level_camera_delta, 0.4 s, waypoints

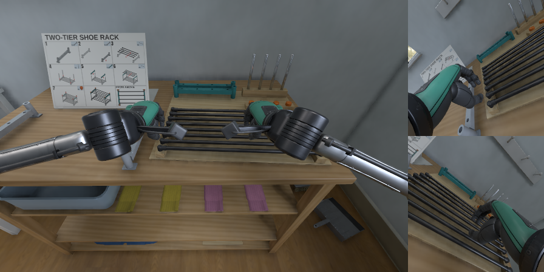R 131 300 374, 0 91 42, 0 -42 91, 23, tips 15 28 124, 24 66 125, 6 66 125, -10 40 66, -21 39 60. L -130 300 374, 0 91 42, -1 42 -91, 24, tips 15 -27 124, 24 -66 126, 6 -66 125, -10 -40 66, -22 -39 59. Base. Head 0 27. Camera 402, 0 66 75, 100 0 0

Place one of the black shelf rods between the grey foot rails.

R499500501500500500501t500500500i500500501m500500500r500500500l500501500 L499501501500500500500t500500500i500500500m500500500r500500500l500500500 B487429500
